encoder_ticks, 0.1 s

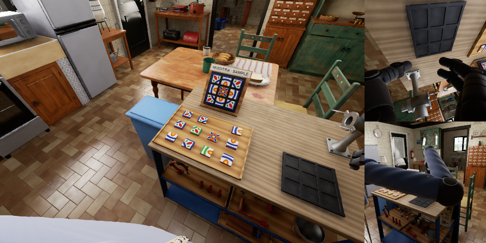R joints 46 75 -29 130 -85 -5 57, 625 -414 168, 38 23 -90, 10 95 28, 61, tips 0 -43 169, 15 41 170, -15 41 170. Torso joints 648. Base. Camera 125 29 647, 62 33 -71, 46 -89 -1
2568,2905,1721,3527,1076,1996,2696,61,0,-43,169,15,41,170,-15,41,170,648,0,0,2048

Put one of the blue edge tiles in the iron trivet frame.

2619,2867,1665,3521,1079,1994,2714,62,0,-43,169,15,41,171,-15,41,171,648,0,0,2048
